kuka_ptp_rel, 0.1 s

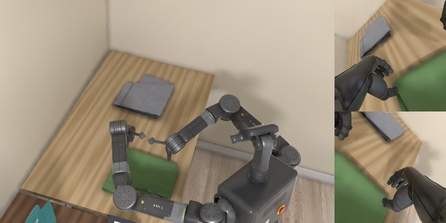R joints 113 -3 -97 90 81 -106 138, 465 64 77, -6 6 -100, 68 -73 -9, 38, tips 15 20 124, 21 74 126, 4 73 125, -13 74 121, -28 76 109. L joints 89 35 -62 72 86 -77 -24, 636 179 78, -5 8 -100, -56 82 9, 38, tips 15 -20 124, 21 -73 125, 4 -73 125, -13 -74 122, -28 -76 109. Torso joints 166. Base. Camera -199 788 1424, 48 -49 -73, -64 -76 9

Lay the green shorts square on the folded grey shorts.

R: PTP_REL {A1 -0.19, A2 -0.04, A3 -0.16, A4 0.03, A5 -0.15, A6 0.13, A7 0.13}
L: PTP_REL {A1 -0.26, A2 0.06, A3 -0.01, A4 0.07, A5 -0.09, A6 0.21, A7 -0.06}
L: GRIP(38.2)
